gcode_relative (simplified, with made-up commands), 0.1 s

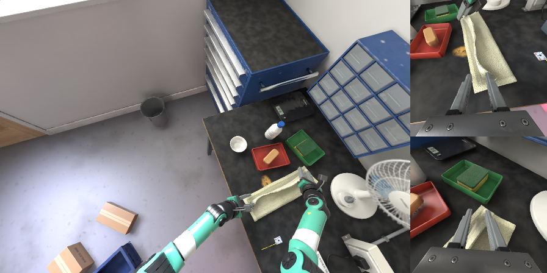R 367 -499 782, 65 -36 -67, -48 -87 0, 31. L 234 -212 783, 19 -72 -67, -97 -26 0, 31. Base. Head 0 69. Camera 256 0 1556, 36 0 -93, 0 -100 0

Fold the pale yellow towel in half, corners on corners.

T1 G91 G1 X-5.0 Y5.3 Z9.4 A-0.5 B-0.6 C0.0 S25.7
T2 G91 G1 X1.9 Y0.5 Z9.5 A-0.4 B0.3 C-0.5 S26.4
